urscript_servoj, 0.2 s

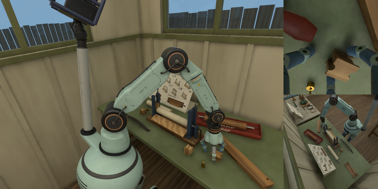R joints 40 36 107 6 26 46, 335 -333 20, -1 -8 -100, 0 -100 8, 65, tips 0 -40 147, 35 21 147, -35 20 147. Torso joints 208. Base. Camera -347 -580 740, 57 68 -45, 74 -67 -8
servoj([0.6935, 0.6300, 1.8713, 0.0989, 0.4580, 0.8041])
rq_move(138)
set_thumb([0.000, -0.040, 0.147])
set_index([0.035, 0.021, 0.147])
set_middle([-0.035, 0.020, 0.147])
set_torso([0.208])
set_base([0.000, 0.000, 0.0000])

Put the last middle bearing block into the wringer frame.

servoj([0.6936, 0.6291, 1.8715, 0.0989, 0.4584, 0.8040])
rq_move(149)
set_index([0.032, 0.019, 0.148])
set_middle([-0.032, 0.018, 0.148])
